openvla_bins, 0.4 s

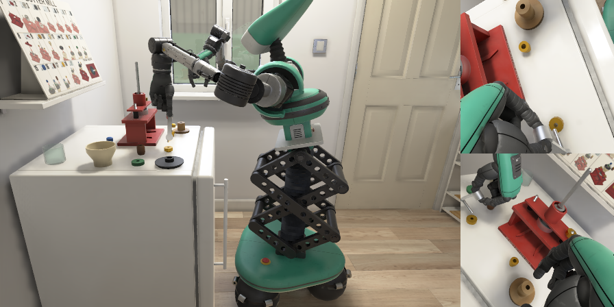R -123 -280 1234, 3 97 22, -91 12 -40, 21, tips 15 22 124, 15 72 125, 6 44 74, -10 40 66, -21 39 60. L -207 -133 1043, 15 97 -20, 30 -24 -92, 2, tips 16 -35 124, 16 -59 125, 7 -45 62, -11 -43 56, -22 -42 51. Base. Camera 1219, 2 -94 -35

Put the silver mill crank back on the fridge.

128 128 128 128 128 128 55 128 128 128 128 128 128 128 128 128 128 128 128 128 128 128 132 122 133 172 120 140 0 128 128 128 128 128 128 128 128 128 128 128 128 128 128 128 128 128 128
